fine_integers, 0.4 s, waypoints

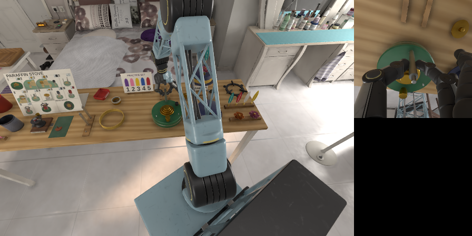R 690 -220 150, -2 -5 -100, -34 -94 6, 9, tips 0 -19 175, 30 95 176, 0 14 178, -30 98 175. Base. Camera 2 160 871, 50 -35 -79, -57 -82 0
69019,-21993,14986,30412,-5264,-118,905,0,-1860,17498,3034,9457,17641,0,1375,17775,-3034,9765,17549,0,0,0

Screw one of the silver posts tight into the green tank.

69019,-21993,14786,25669,-17272,-452,0,0,41,16670,3034,9465,17649,0,-1681,16205,-3034,9751,17558,3,0,-7
